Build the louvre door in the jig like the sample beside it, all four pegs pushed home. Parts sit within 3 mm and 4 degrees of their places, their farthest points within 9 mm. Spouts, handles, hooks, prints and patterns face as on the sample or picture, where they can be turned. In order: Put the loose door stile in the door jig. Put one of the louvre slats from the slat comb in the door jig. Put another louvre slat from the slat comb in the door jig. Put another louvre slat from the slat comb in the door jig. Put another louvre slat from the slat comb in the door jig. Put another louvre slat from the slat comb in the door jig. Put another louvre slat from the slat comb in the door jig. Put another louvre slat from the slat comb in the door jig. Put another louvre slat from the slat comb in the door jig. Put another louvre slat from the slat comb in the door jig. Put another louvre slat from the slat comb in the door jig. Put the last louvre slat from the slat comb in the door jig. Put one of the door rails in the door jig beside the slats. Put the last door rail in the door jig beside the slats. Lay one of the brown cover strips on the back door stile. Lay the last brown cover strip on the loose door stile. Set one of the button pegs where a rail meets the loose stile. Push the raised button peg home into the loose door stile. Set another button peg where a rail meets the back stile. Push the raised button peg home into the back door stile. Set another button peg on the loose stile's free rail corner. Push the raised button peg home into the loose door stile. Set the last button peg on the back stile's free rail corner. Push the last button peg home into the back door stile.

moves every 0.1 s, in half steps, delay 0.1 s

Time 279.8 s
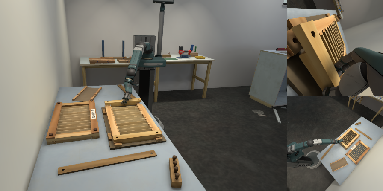C522 R471637563460587471525480405033t515522624i522569625m505571625e498558683

hold
R500506500
R500514500
R502518501
R502516501
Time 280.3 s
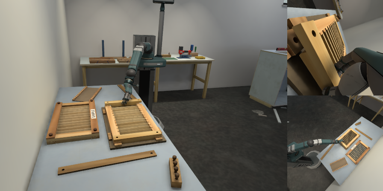C522 R471640563460587471525480405033t516522624i522569625m505571625e498559683

R500514500
R500516500
R501514498
R502510497
hold
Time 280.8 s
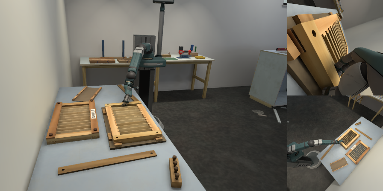C522 R471643563460587470525479405033t516522624i522569625m505571625e498563683

R501502498
hold
hold
Rt502522494i499486496m500493498
Rt501508498i499495499m500498499
Rt500499500i500501500m500501500
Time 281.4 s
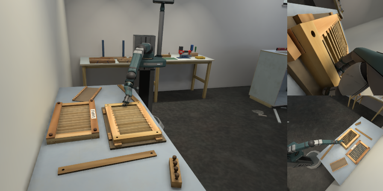C522 R472643563460587470525479406034t515521624i521569625m505571625e498563682

Rt500497500i500503500m500503500
Rt500496500i500504500m500504500
Ri500503500
Ri500503500m500501500
hold
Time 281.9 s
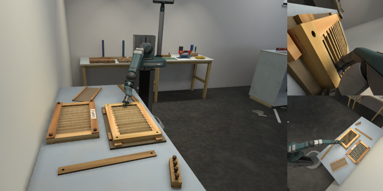C522 R472643563460587470525479406043t515517624i521573625m505576626e498563682

R498498499i501502500
R498484499
R500466500i501502500
R500444500i500502500
R500432500t501501500i499501500
R500440500i499500500
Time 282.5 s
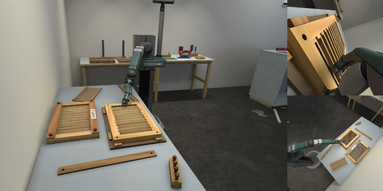C522 R472635562460587470525479406044t515517624i522575625m505575625e498556684

R500460500500500500500
R500480500t500501500
hold
Rt500501500
hold
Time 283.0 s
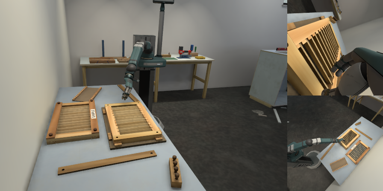C522 R472628562460587470525479406043t515518624i521575625m505575625e498552684

hold
Rt500497501i499504501m500495498
Rt500488502i498514502m500482487
Rt500480501i496520500m501470468
Rt500478499i495524497m501476459
Rt500481497m502488465
Rm501498485
